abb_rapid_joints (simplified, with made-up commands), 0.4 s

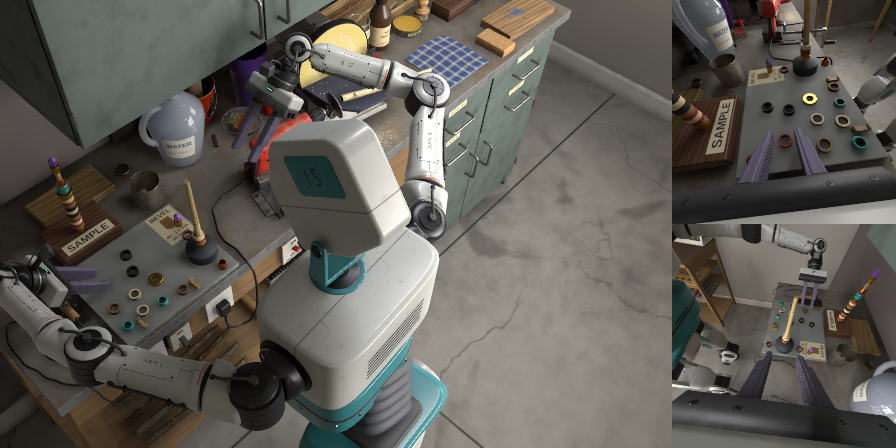R joints 118 58 -101 87 -42 79 125, 488 -194 257, 6 66 -75, 100 -8 0, 44. L joints 87 27 -100 30 -36 86 -97, 617 185 48, -6 -70 -71, -100 9 0, 37. Torso joints 346. Base. Camera -377 598 1436, 38 -50 -78, -78 -63 2
T_ROB_R: MoveAbsJ [118.1,57.7,-100.8,87.1,-41.6,79.1,125.2], v10, fine, tool0;
T_ROB_R: g_MoveTo 44.0;
T_ROB_L: MoveAbsJ [86.8,26.8,-100.1,30.3,-36.3,85.5,-97.3], v10, fine, tool0;
T_ROB_L: g_MoveTo 37.2;
Set_torso [346.3];
Set_base [0.0,0.0,0.0];

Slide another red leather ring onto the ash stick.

T_ROB_L: MoveAbsJ [84.8,25.7,-99.8,29.4,-36.5,84.1,-98.3], v60, fine, tool0;
T_ROB_L: g_MoveTo 0.2;
